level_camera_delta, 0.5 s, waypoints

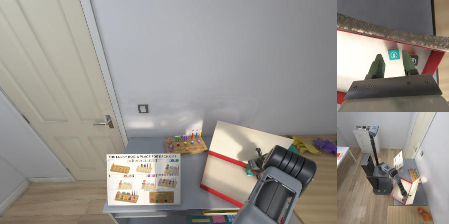R 573 731 447, 4 94 35, 99 -1 -11, 44. Base. Camera 808, 0 53 85, 100 0 0

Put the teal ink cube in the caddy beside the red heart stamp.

R501544500499500500500 B500500500
